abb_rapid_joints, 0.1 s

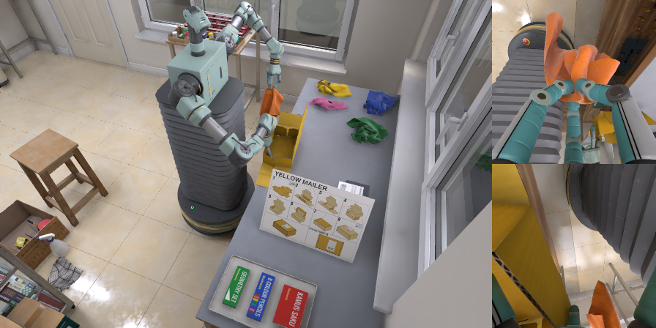R joints 60 18 -93 106 100 -99 -25, 337 -11 764, -17 6 -98, -79 59 17, 142, tips 0 -109 127, 96 55 129, -96 56 128. L joints 44 102 -83 114 120 -56 -130, 233 475 842, 2 -32 -95, 83 54 -16, 4, tips 0 11 146, 4 -5 149, -11 -8 145. Torso joints 384. Base. Camera 752 -1171 2036, -27 61 -75, 93 37 -3
T_ROB_R: MoveAbsJ [60.2,18.4,-93.1,106.1,99.5,-99.4,-24.7], vmax, fine, tool0;
T_ROB_R: g_MoveTo 142.1;
T_ROB_R: Set_thumb [0.0,-109.2,126.7];
T_ROB_R: Set_index [95.8,55.1,128.7];
T_ROB_R: Set_middle [-95.9,55.7,128.1];
T_ROB_L: MoveAbsJ [44.3,101.5,-83.0,114.3,119.7,-55.7,-130.1], vmax, fine, tool0;
T_ROB_L: g_MoveTo 4.2;
T_ROB_L: Set_thumb [0.0,10.7,146.4];
T_ROB_L: Set_index [4.1,-4.7,148.7];
T_ROB_L: Set_middle [-10.9,-7.7,144.8];
Set_torso [384.1];
Set_base [0.0,0.0,0.0];

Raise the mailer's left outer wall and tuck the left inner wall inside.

T_ROB_R: MoveAbsJ [58.0,19.4,-91.0,101.9,103.1,-97.0,-31.7], vmax, fine, tool0;
T_ROB_R: Set_thumb [0.0,-104.6,129.6];
T_ROB_R: Set_index [94.9,54.4,129.2];
T_ROB_R: Set_middle [-98.1,55.0,126.8];
T_ROB_L: MoveAbsJ [43.0,103.1,-85.3,121.0,116.3,-50.4,-128.0], vmax, fine, tool0;
T_ROB_L: g_MoveTo 34.8;
T_ROB_L: Set_thumb [0.0,-16.8,127.6];
T_ROB_L: Set_index [-32.7,19.4,111.1];
T_ROB_L: Set_middle [18.8,10.5,119.9];
Set_base [0.0,-0.1,0.0];
